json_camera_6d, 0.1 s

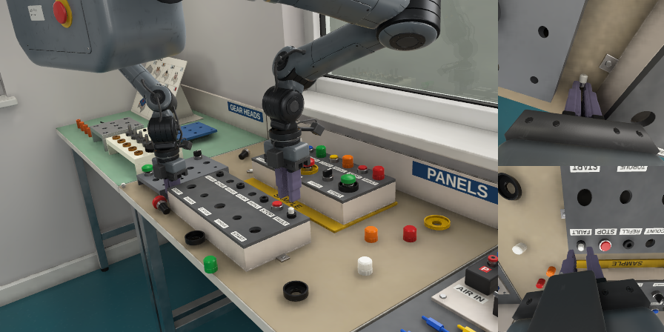R 91 62 1106, 9 93 37, -67 -21 71, 22. L -213 92 1409, 10 92 37, 74 18 -65, 9. Base. Camera 601, -10 -92 -37
{"right": {"position": [0.091, 0.062, 1.106], "rotation": [-0.733, 0.312, -0.604, -0.674, -0.213, 0.708], "gripper": 0.022}, "left": {"position": [-0.213, 0.092, 1.409], "rotation": [0.668, -0.337, 0.664, 0.738, 0.182, -0.650], "gripper": 0.009}, "base": [0.000, 0.000, 0.000]}

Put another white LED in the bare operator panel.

{"right": {"position": [0.091, 0.062, 1.106], "rotation": [-0.733, 0.312, -0.604, -0.674, -0.214, 0.708], "gripper": 0.022}, "left": {"position": [-0.213, 0.093, 1.410], "rotation": [0.668, -0.340, 0.663, 0.738, 0.182, -0.650], "gripper": 0.000}, "base": [0.000, 0.000, 0.000]}
